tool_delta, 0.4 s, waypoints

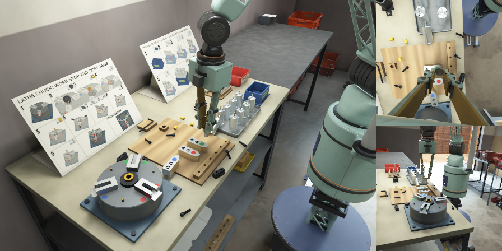R 65 566 795, -3 100 -2, 67 0 -74, 25. Base. Camera 701, 0 58 81, 100 -1 0

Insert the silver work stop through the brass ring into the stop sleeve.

R342502487499503473488 B500500500
